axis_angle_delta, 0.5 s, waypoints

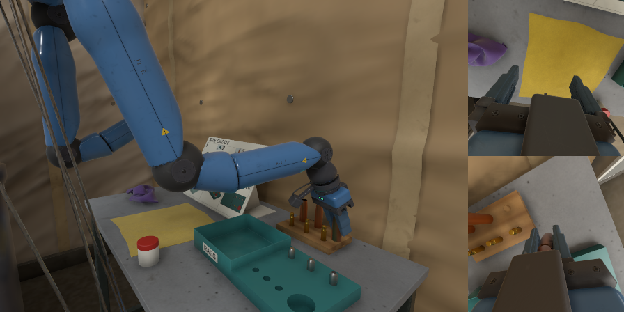R 604 -354 98, 41 -11 -91, -28 -96 -1, 25. L 382 216 172, 9 0 -100, 0 -100 0, 94. Base. Camera -5 -685 399, 60 78 -18, 79 -61 0

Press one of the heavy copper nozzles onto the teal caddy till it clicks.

right position: -9.3 -5.9 0.1; rotation: -0.04 0.01 -1.00 9.3; gripper: 0.0
left position: 0.0 0.0 0.0
base: 0.0 0.0 0.0
